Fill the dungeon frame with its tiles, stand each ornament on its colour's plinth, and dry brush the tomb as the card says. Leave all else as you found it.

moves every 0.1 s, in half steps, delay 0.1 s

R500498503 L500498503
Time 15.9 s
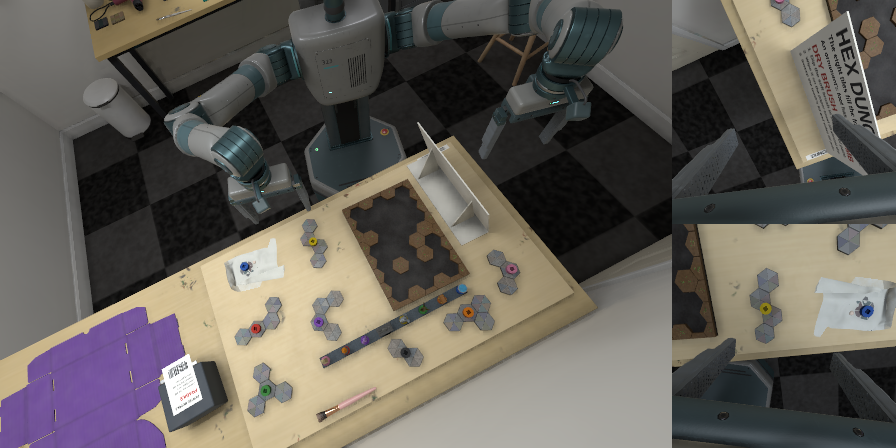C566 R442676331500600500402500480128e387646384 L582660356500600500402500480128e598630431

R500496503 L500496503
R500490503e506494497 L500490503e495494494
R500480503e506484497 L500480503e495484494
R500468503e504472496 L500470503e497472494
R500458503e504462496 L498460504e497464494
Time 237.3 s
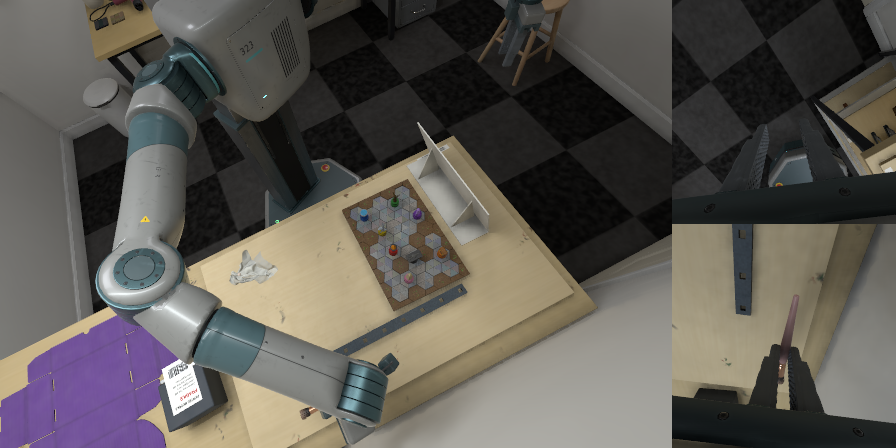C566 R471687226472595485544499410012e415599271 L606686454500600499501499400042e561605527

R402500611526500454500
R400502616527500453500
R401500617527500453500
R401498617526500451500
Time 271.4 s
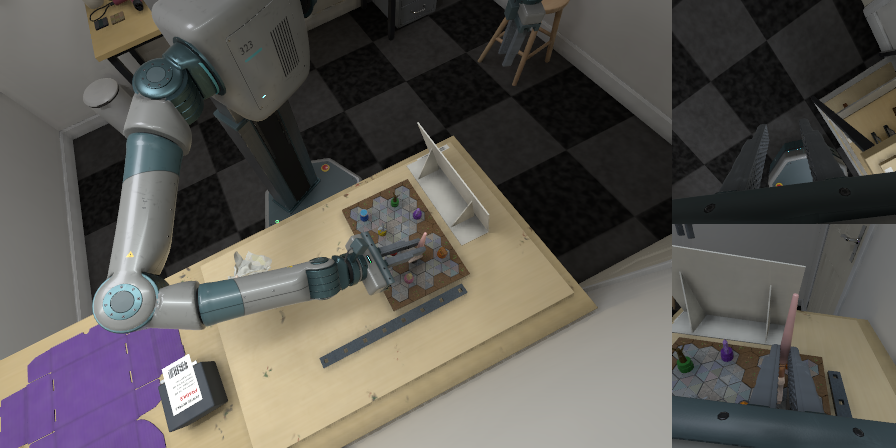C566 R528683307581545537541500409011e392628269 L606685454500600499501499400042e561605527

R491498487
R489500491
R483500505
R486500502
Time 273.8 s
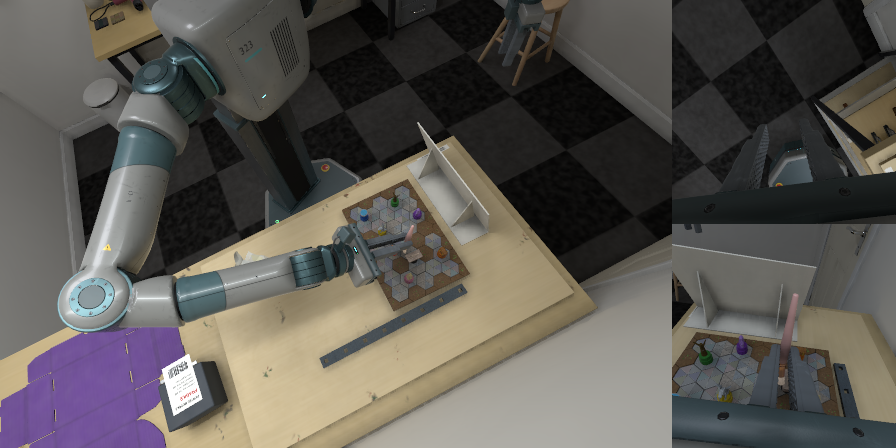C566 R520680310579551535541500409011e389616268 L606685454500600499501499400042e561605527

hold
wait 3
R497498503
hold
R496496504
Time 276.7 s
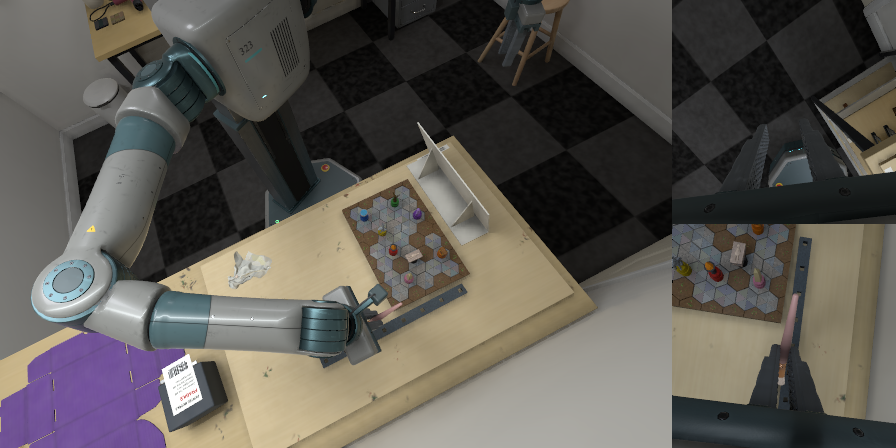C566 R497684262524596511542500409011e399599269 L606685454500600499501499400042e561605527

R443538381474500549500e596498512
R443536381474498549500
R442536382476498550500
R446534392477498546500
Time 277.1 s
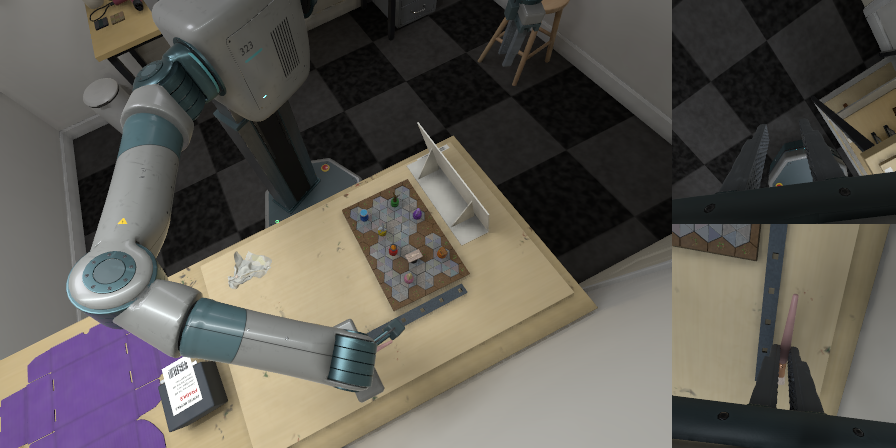C566 R488691243496600498543500410011e413598270 L606685454500600499501499400042e561605527

R452532405479500542500
R463532425481500532500e576552517
R469534441485500525500e562556516
R476542457489498518500
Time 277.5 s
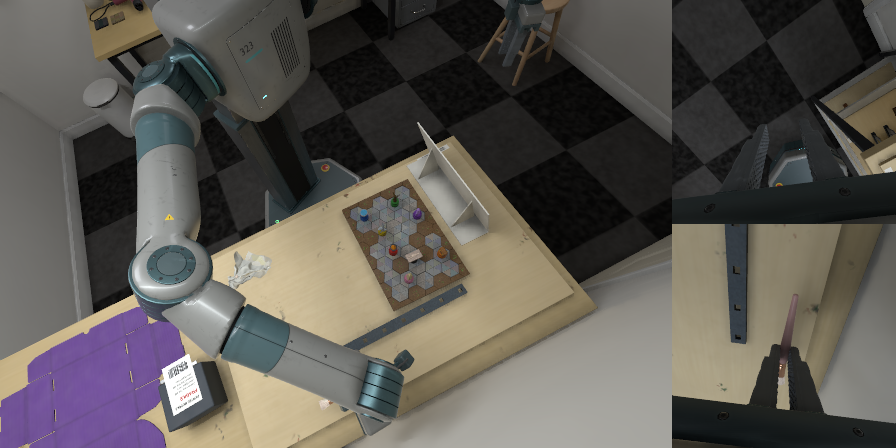C566 R480696226472595487543501410011e428604273 L606685454500600499501499400042e561605527

R483548467491498514500
R487552477493498510500
R492554486
R493550493497500503500
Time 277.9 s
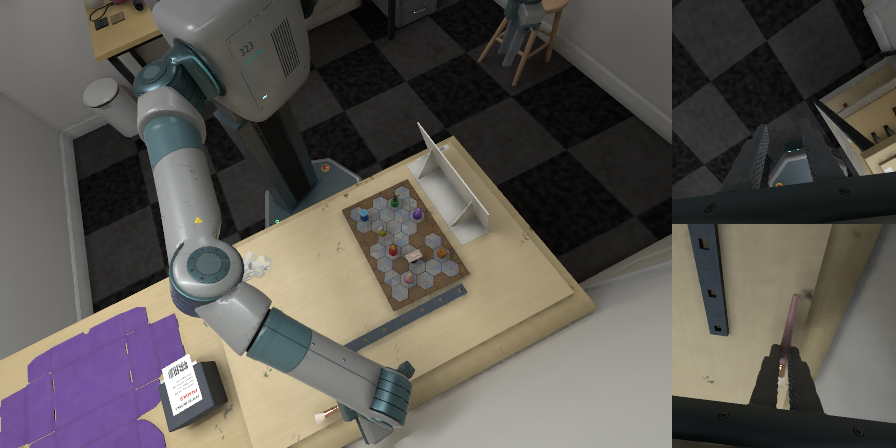C566 R478704220463591482543500410011e435612275 L606685454500600499501499400042e561605527

R497542497
R497526500
hold
hold
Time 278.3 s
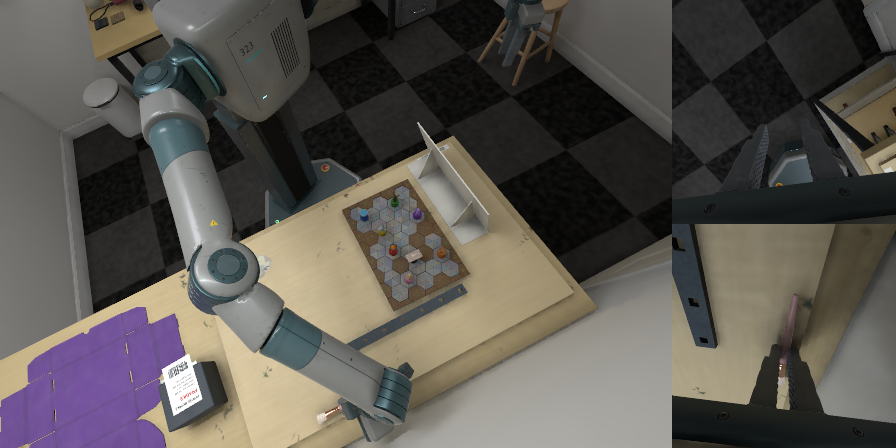C566 R477712219462590481543500410011e438618277 L606685454500600499501499400042e561605527

hold
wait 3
R497500500
hold
hold
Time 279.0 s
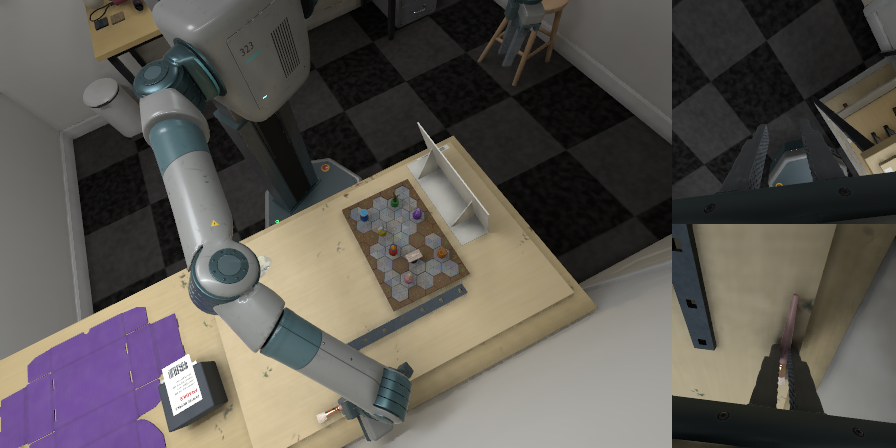C566 R477712218462591481543499410011e438618277 L606685454500600499501499400042e561605527

hold
R497498500500500500514
R497498500500500500512
hold
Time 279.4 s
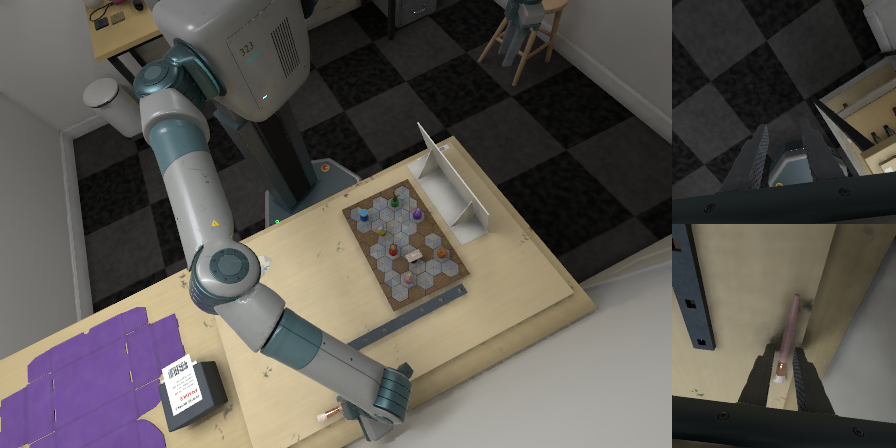C566 R477713218462590481543499410025e438618277 L606685454500600499501499400042e561605527

hold
R497494503
R497478503
R496460501501500499500
R496440498502500496500
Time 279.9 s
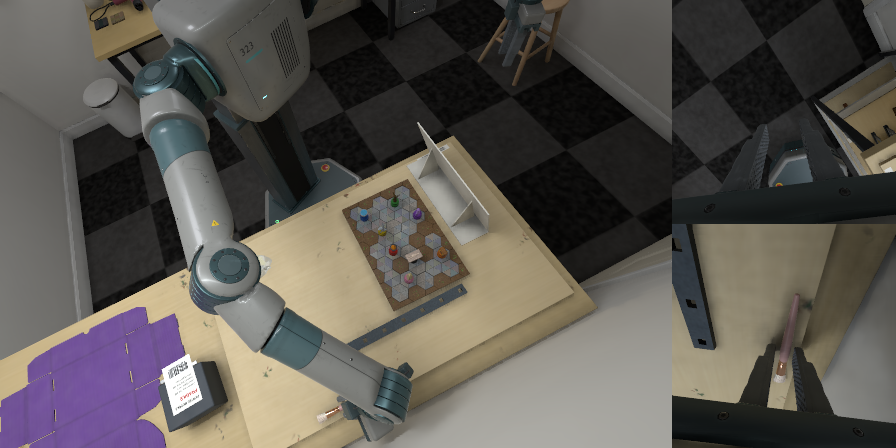C566 R477712218462590481543499410023e438618277 L606685454500600499501499400042e561605527

R493430498504500493537
R493418493508500485500
R489410488512500475500
R486398483517500465500
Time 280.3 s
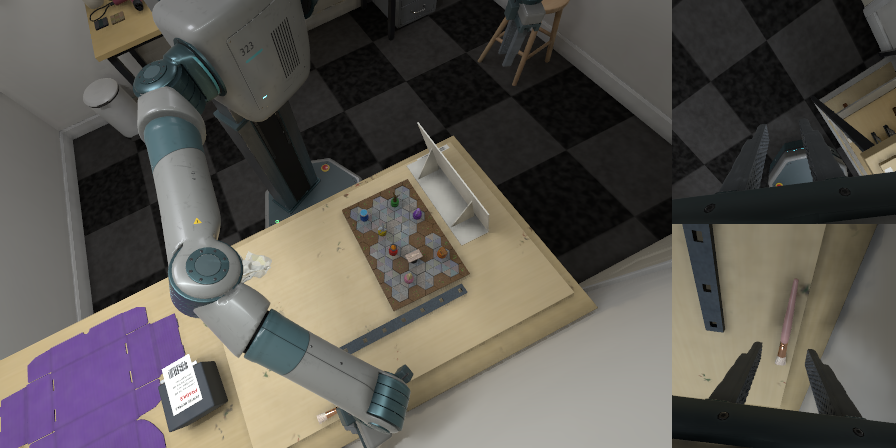C566 R477701218465592483544499410060e433610275 L606685454500600499501499400042e561605527

R484390480520500460500
R485392478520500460500
R488404481518500464500
R491428487514500471500
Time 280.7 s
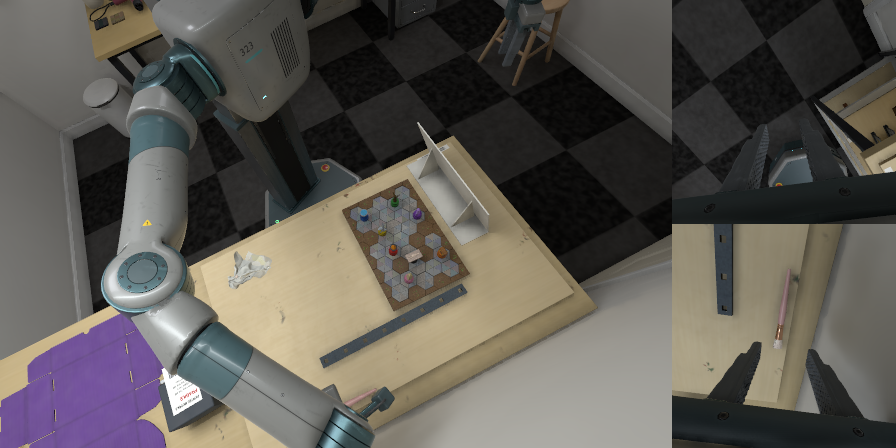C566 R475684214486599492544499410060e417601271 L606685454500600499501499400042e561605527

R495450491511500479500
R496472496
hold
hold
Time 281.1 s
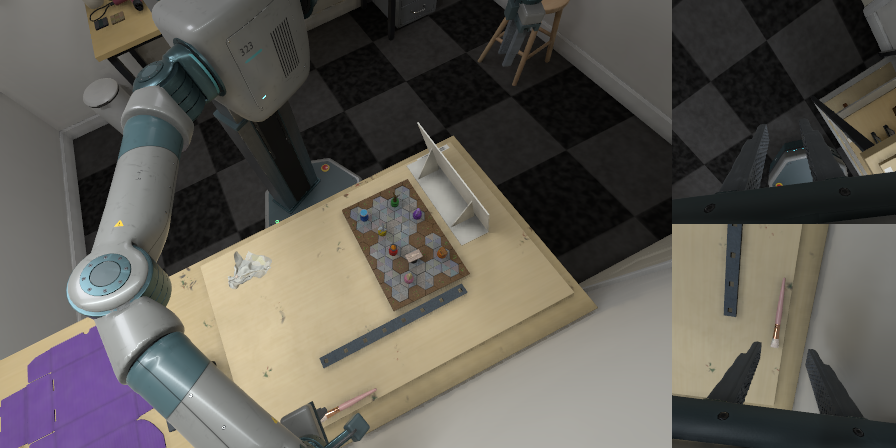C566 R474674212500600499544500410060e411599270 L606685454500600499501499400042e561605527

hold
hold
hold
hold
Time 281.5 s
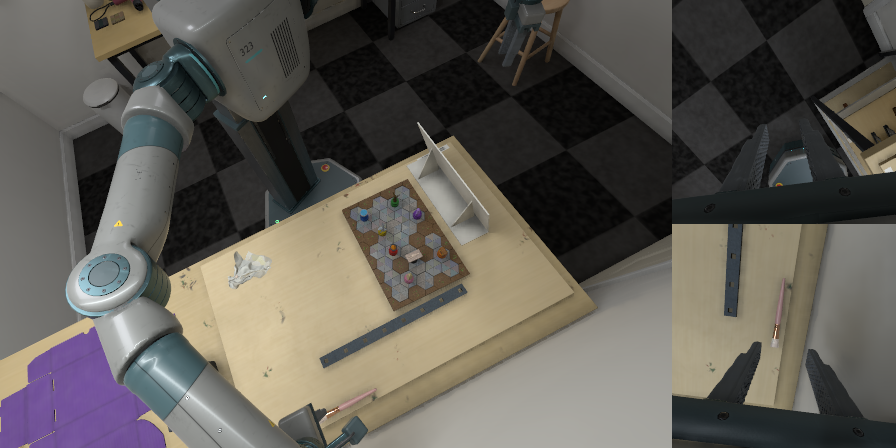C566 R474673212500600500543500410060e411599270 L606685454500600499501499400042e561605527

hold
hold
hold
hold
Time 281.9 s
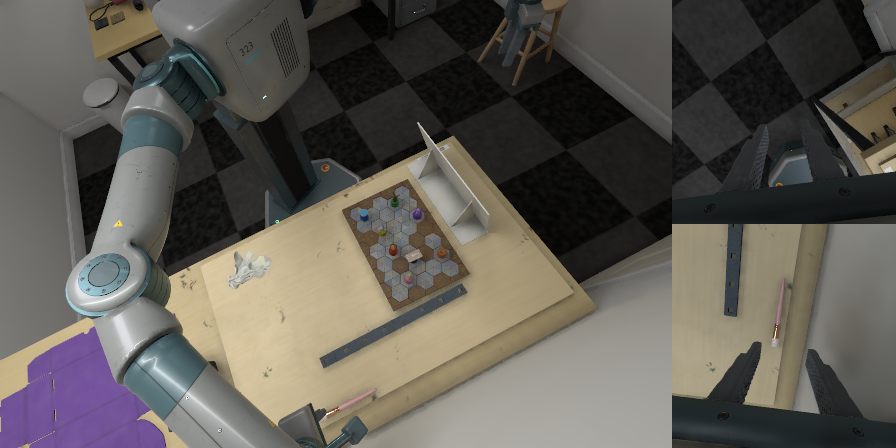C566 R474673212500600500543500410060e411599270 L606685454500600499501499400042e561605527

done
